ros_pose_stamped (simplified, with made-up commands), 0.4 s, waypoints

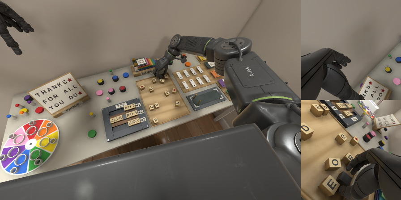R 575 -182 33, 0 0 -100, -24 97 0, 32, tips 13 17 104, 20 62 105, 5 62 105, -8 34 55, -18 33 50. L 482 260 393, 0 0 -100, -100 0 0, 81, tips 13 10 103, 18 -89 104, 3 -90 105, -11 -90 102, -24 -88 86. Base. Head -13 61. Camera 118 -14 589, 47 -10 -88, -22 -98 0
right_pose: {position: {x: 0.5745, y: -0.1823, z: 0.0331}, orientation: {x: 0.119, y: -0.993, z: 0.000, w: 0.001}}
right_gripper: {position: 0.0320}
right_thumb: {thumb_x: 0.0128, thumb_y: 0.0171, thumb_z: 0.1045}
right_index: {index_x: 0.0199, index_y: 0.0616, index_z: 0.1054}
right_middle: {middle_x: 0.0052, middle_y: 0.0617, middle_z: 0.1052}
right_ring: {ring_x: -0.0080, ring_y: 0.0342, ring_z: 0.0554}
right_little: {little_x: -0.0181, little_y: 0.0331, little_z: 0.0502}
left_pose: {position: {x: 0.4817, y: 0.2598, z: 0.3932}, orientation: {x: 0.707, y: -0.707, z: 0.000, w: 0.001}}
left_gripper: {position: 0.0806}
left_thumb: {thumb_x: 0.0126, thumb_y: 0.0103, thumb_z: 0.1033}
left_index: {index_x: 0.0177, index_y: -0.0891, index_z: 0.1042}
left_middle: {middle_x: 0.0033, middle_y: -0.0896, middle_z: 0.1052}
left_ring: {ring_x: -0.0106, ring_y: -0.0901, ring_z: 0.1021}
left_little: {little_x: -0.0237, little_y: -0.0879, little_z: 0.0857}
base: {forward: 0.0000, left: 0.0000, turn_left: 0.000}
head: {pan: -0.218, tilt: 1.070}

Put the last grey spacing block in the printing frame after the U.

right_pose: {position: {x: 0.5745, y: -0.1825, z: 0.0281}, orientation: {x: 0.119, y: -0.993, z: 0.001, w: 0.001}}
right_gripper: {position: 0.0319}
right_thumb: {thumb_x: 0.0120, thumb_y: 0.0177, thumb_z: 0.1045}
right_index: {index_x: 0.0198, index_y: 0.0601, index_z: 0.1054}
right_middle: {middle_x: 0.0052, middle_y: 0.0609, middle_z: 0.1051}
right_ring: {ring_x: -0.0080, ring_y: 0.0342, ring_z: 0.0547}
right_little: {little_x: -0.0180, little_y: 0.0331, little_z: 0.0503}
left_pose: {position: {x: 0.4817, y: 0.2598, z: 0.3932}, orientation: {x: 0.707, y: -0.707, z: 0.000, w: 0.000}}
